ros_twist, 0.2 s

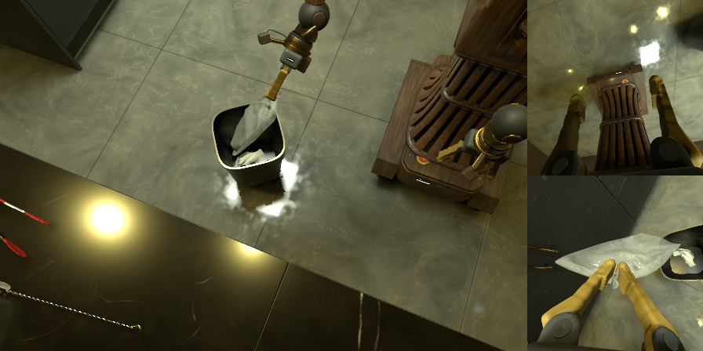R 425 -554 701, 72 -24 -65, -69 -20 -70, 2. L 427 -59 673, 0 0 -100, 0 -100 0, 100. Camera 905 -307 1582, -29 -19 -94, -39 92 -7

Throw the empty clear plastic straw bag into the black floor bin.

right_twist: {linear: {x: -0.111, y: -0.121, z: -0.175}, angular: {x: 0.56, y: 0.13, z: -0.40}}
right_gripper: {position: 0.004}
left_twist: {linear: {x: 0.000, y: 0.000, z: 0.000}, angular: {x: 0.00, y: 0.00, z: 0.00}}
left_gripper: {position: 0.100}
